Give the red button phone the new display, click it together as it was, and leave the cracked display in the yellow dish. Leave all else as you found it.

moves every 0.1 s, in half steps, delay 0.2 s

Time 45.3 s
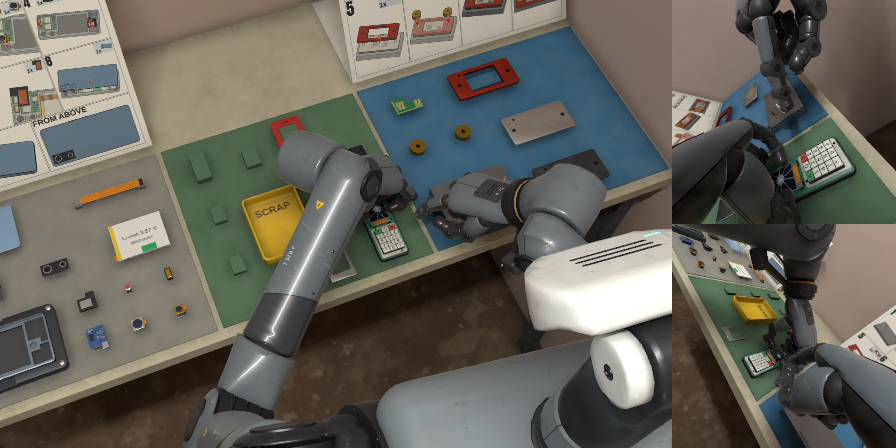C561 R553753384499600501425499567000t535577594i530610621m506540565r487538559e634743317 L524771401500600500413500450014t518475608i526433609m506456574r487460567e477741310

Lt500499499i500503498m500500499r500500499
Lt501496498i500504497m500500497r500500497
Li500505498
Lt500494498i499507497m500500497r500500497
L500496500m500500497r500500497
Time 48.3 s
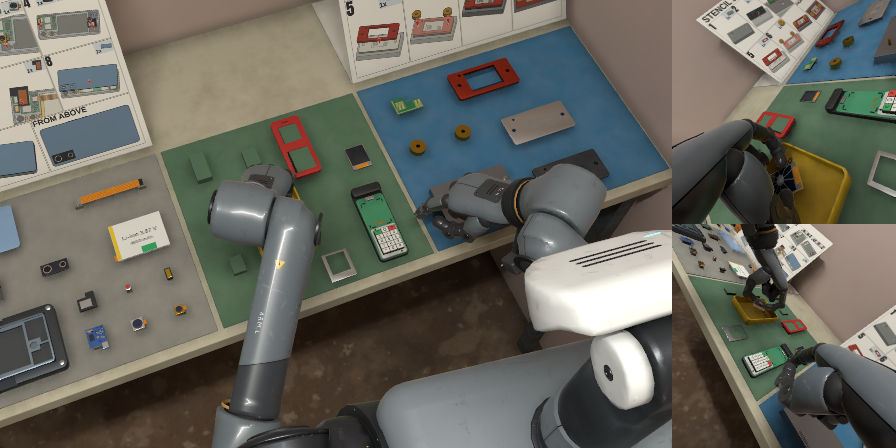C561 R553753384499600501425499566000t535577594i530610621m506540565r487538559e634743317 L487766396501600500486500401015t517475608i526433609m506455563r486458556e478747289

L504528502
L502518501
L499512502
L500508500500498500500t501496498i499506498
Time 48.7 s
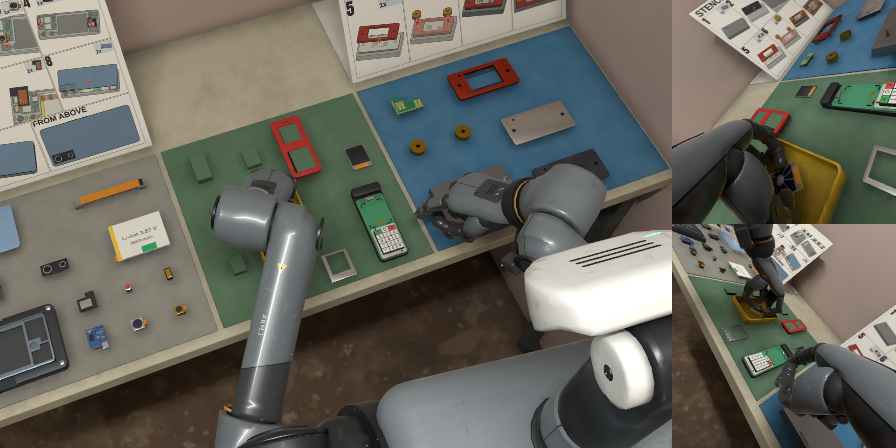C561 R553753384499600501425499567000t535577594i530610621m506540565r487538559e634743317 L488770396500600500486500401015t517475608i526434609m506455563r486458556e479748288

L500502500t501499499i500502499
L500498500t500501500i500499500
Lt500502500i500499500
L500498500t499503500i500498500
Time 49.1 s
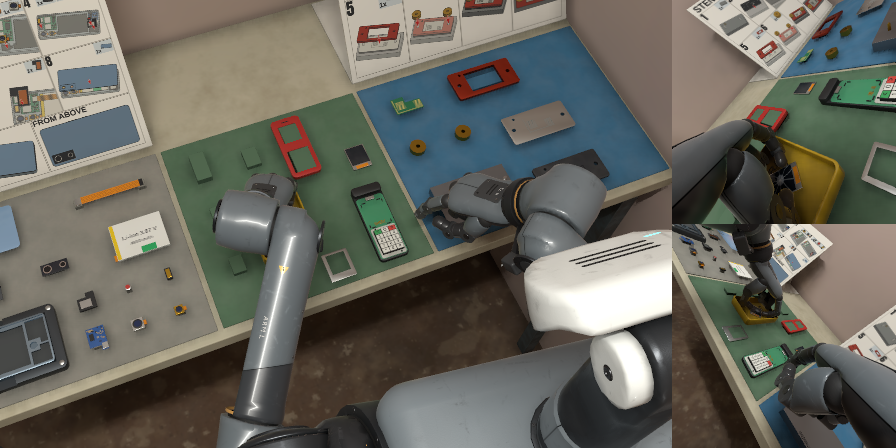C561 R553753384499600501425499567000t535577594i530610621m506540565r487538559e634743317 L487772396500600500487500401015t517475608i526433609m506455563r486458556e480748287

Lt500502500i500496500m500501504r500501504
Lm500500506r500502506
Lm500500506r500502507
L500496500m500500506r500501505
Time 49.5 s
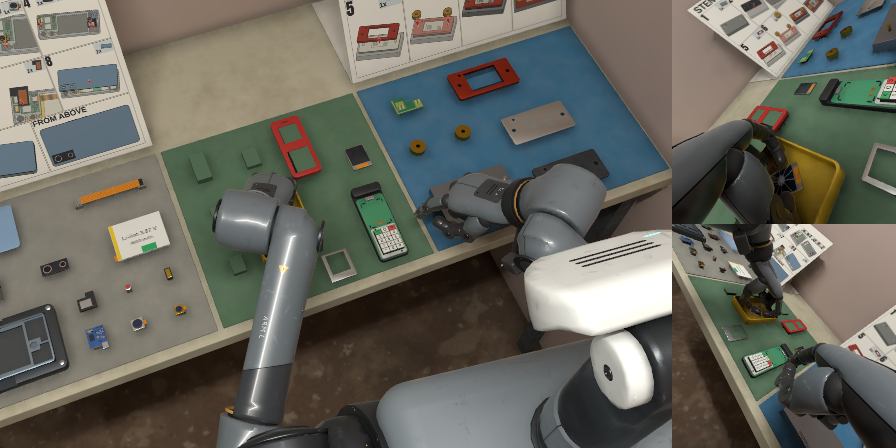C561 R553753384499600501425499567000t535577594i530610621m506540565r487538559e634743317 L487772396500600500487500401019t517478608i526430609m506456566r487458559e479748287

L500490500m500500505r500500504
L500476500m500500504
L502466501500502500500t500501500i500499500
L514468513500514500500r500500501
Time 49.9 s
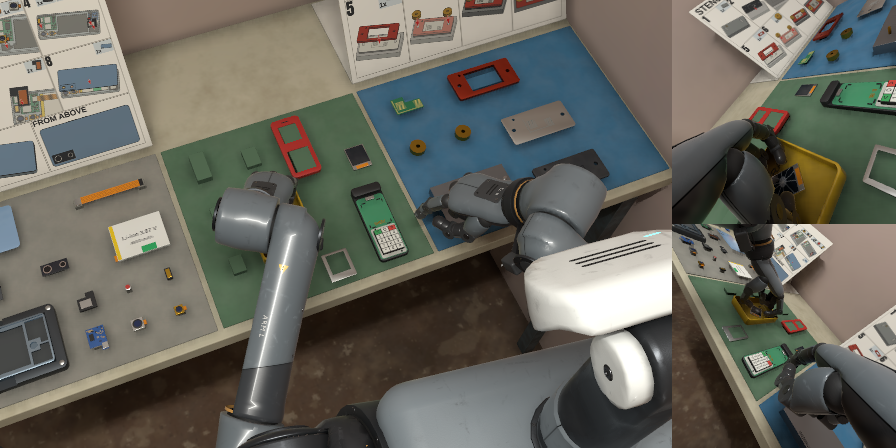C561 R553753384499600501425499566000t535577594i530610621m506540565r487538559e634743317 L488770396500600500487500401019t517478608i526429609m506456573r487460565e479748288

L527476528500526500500t500501500
L538486540500534500500
L544494547500536500500
L548498549500538500500
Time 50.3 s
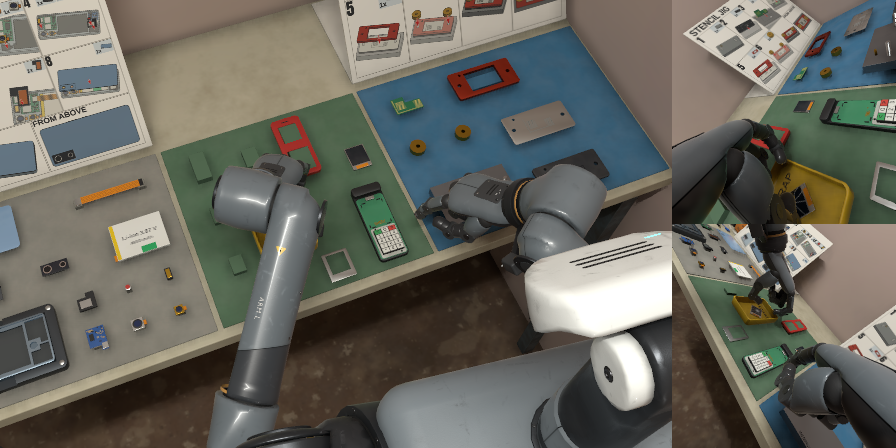C561 R553753384499600501425499567000t535577594i530610621m506540565r487538559e634743317 L491764401500600500474500403021t517479608i526428609m506456575r487460567e477746293

L548500547500540500500
L547500546500538500500
L546498548500538500500
L548498549501538498500
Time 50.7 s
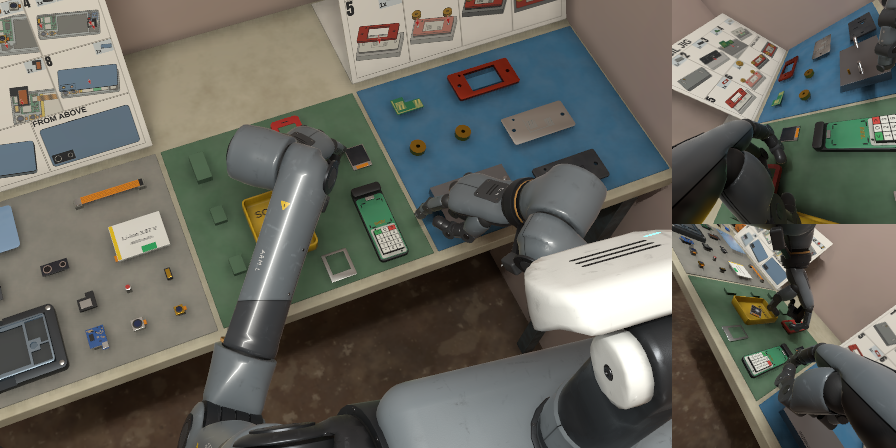C561 R553753384499600501425499567000t535577594i530610621m506540565r487538559e634743317 L502764411500600499447499415021t517479608i526428609m506456575r487460567e475742307

L548500549503538499500
L547504546503538499500
L542506542500534500500
L530512530500526500500
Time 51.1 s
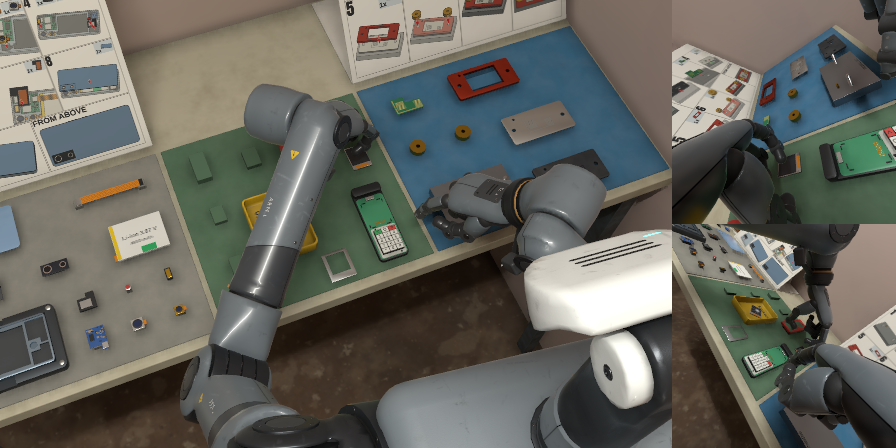C561 R553753384499600501425499567000t535577594i530610621m506540565r487538559e634743317 L512764422500600500425500434021t517479608i526428609m506456575r487460567e476735321

L518516518501518498500
L507510508501510498500
L501502503
hold
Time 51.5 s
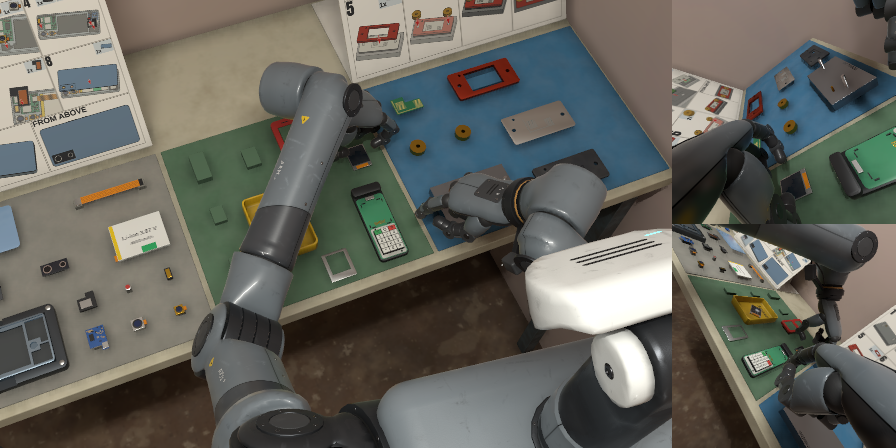C561 R553753384499600501425499567000t535577594i530610621m506540565r487538559e634743317 L518767428500600499414500449021t517479608i526428609m506456575r487460567e479728331

hold
L500516500
L500530500502498501500
L500530500
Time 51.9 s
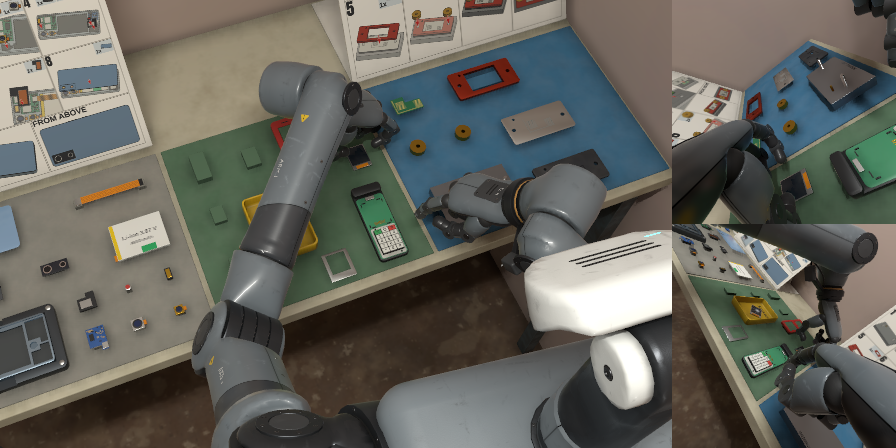C561 R553753384499600501425499567000t535577594i530610621m506540565r487538559e634743317 L518767428501600500414500449021t517479608i526428609m506456575r487460567e479728332

L500520500t500497500i500503500
L500512500t500495500i499505500
L500506500i499505500
Li499505500
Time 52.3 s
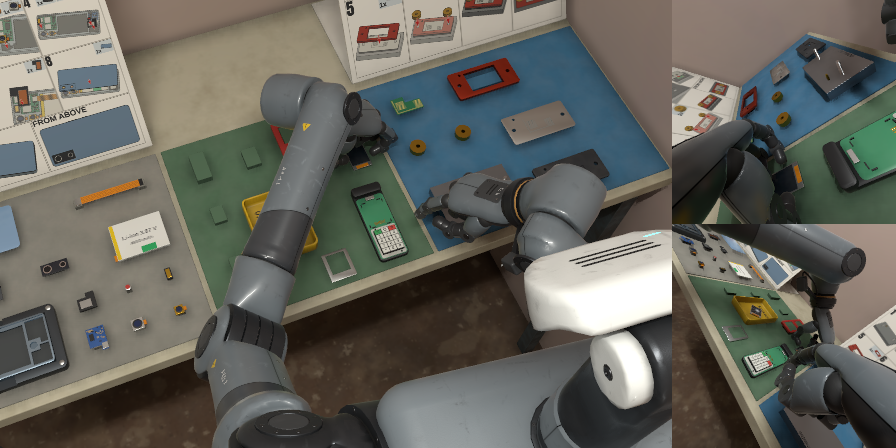C561 R553753384499600501425499566000t535577594i530610621m506540565r487538559e634743317 L518773428500600500414500448019t517478608i526430609m506456575r487460567e480729331

L500502500t500501500i500503500
Li500502499
L500502500t501498499i500503498m500500498r500500497
Lm500500497
Lt501496499i500504499m500500497r500500497
Li500505499m500500497r500500497
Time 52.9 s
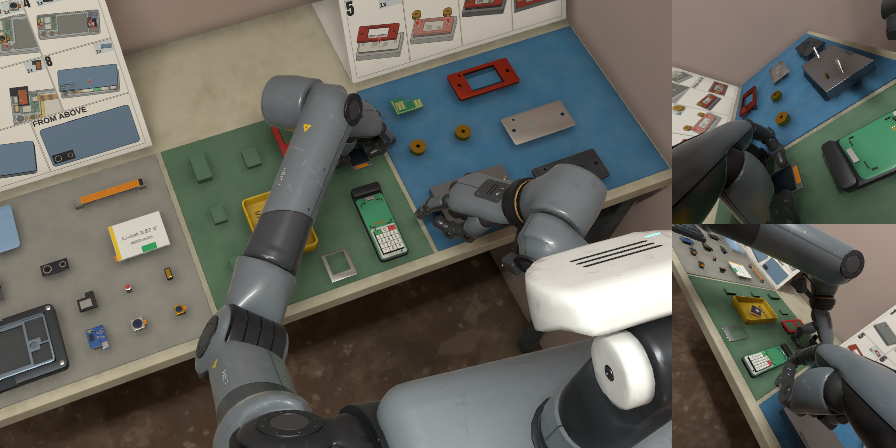C561 R553753384499600501425499567000t535577594i530610621m506540565r487538559e634743317 L518773428500600501414500448015t517476608i526434609m506456574r487460566e480729331

L500498500t501496498i500506498m500500497r500500497
L500492500m500500497r500500497
L500482500t501495498i500507497m500500497r500500497
L502474496
